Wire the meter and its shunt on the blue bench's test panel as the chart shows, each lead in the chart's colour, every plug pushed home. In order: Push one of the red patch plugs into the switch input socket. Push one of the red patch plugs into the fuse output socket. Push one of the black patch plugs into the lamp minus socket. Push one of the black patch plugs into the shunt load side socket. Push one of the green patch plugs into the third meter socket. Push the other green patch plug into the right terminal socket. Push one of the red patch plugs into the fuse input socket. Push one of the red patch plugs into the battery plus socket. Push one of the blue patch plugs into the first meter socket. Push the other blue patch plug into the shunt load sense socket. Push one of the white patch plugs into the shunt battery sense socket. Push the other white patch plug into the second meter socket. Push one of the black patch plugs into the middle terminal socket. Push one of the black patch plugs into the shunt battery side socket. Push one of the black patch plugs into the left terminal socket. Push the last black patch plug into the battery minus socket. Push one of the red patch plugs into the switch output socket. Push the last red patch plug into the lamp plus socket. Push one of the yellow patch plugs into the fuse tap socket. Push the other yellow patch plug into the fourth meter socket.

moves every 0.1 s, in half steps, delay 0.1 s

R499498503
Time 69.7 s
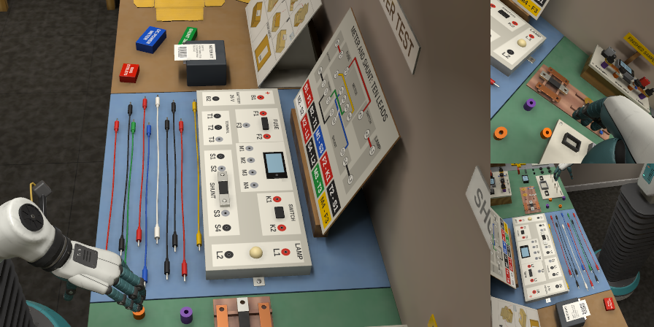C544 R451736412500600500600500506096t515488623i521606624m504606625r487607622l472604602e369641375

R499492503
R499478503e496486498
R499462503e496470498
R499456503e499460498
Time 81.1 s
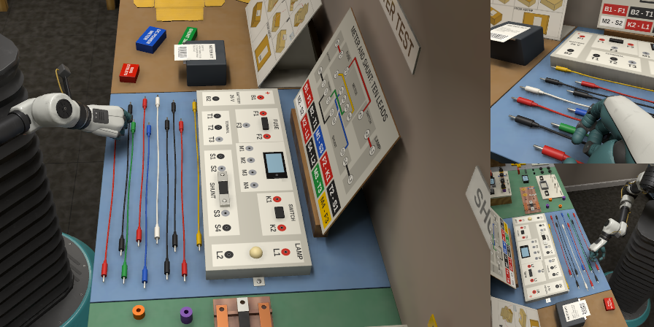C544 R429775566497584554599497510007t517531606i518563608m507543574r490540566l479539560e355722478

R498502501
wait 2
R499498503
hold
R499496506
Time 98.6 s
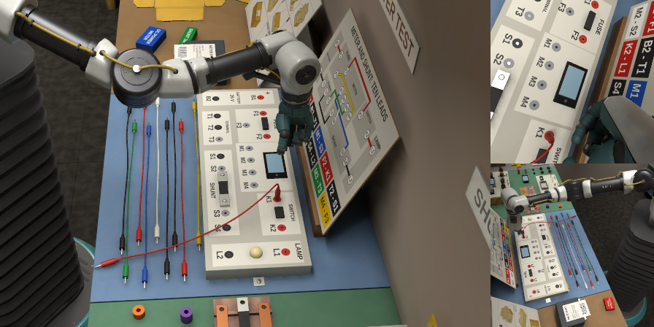C544 R531743508489581442518559579007t518531606i518564608m506543574r490540566l479539559e455692508

hold
hold
hold
hold
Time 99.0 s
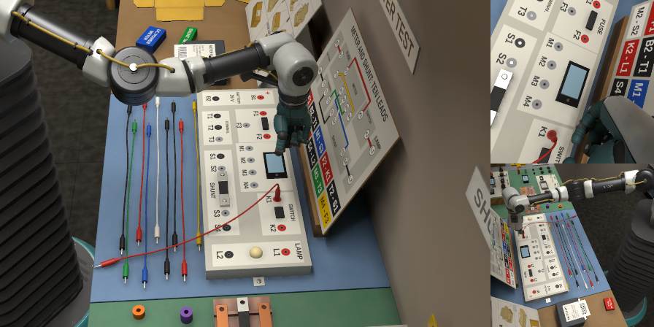C544 R531744507489581442518559579007t518531606i518564608m506543574r490540566l479539559e455692509

hold
hold
R482498490504496507500
R473504479508492514500
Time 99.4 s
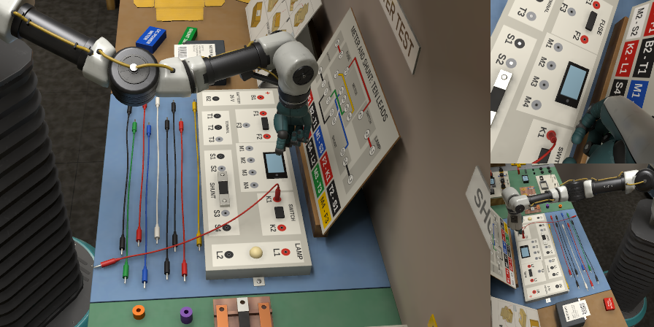C544 R530744508489581442518559579007t518531606i518564608m506543574r490540566l479539559e455692508

R458508467514488519500
R447510460519486523500
R439510455521484527500
R435510456522482528500
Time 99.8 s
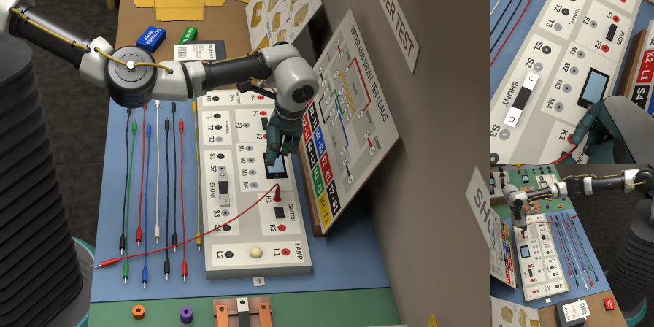C544 R523746501482584449503552585007t518531606i518564608m506543574r490540566l479539559e454689504

R431512458522482528500
R427512458521482527500
R424510458521482527500
R420506455521482527500
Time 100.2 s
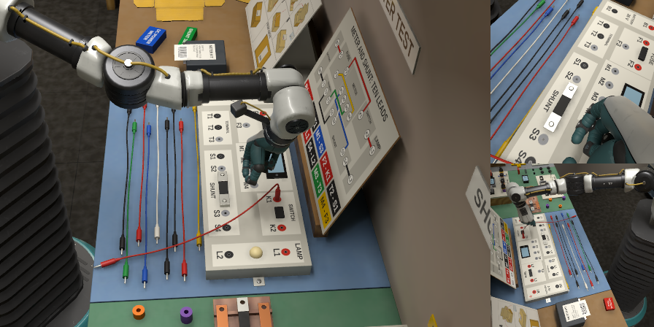C544 R511750493472587459483538591007t518531606i518564608m506543574r490540566l479539559e454687501

R418506455524482527500
R416504451523482526500
R415504454524482523500e490502480
R414502457522484520500e479498459
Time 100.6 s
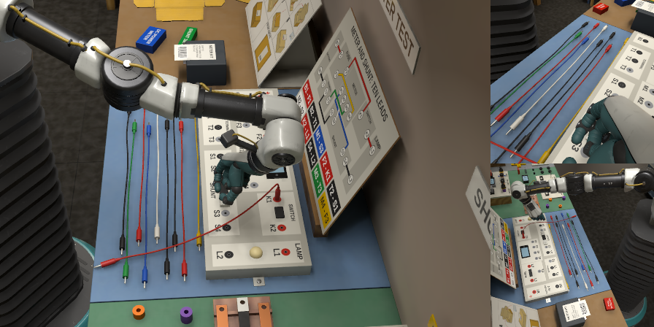C544 R496752483461587469466518592007t518531606i518564608m506543574r490540566l479539559e453687500

R414502457523486518500e477490455
R407508457527486516500
R400516456528486515500
R395520457528490515500
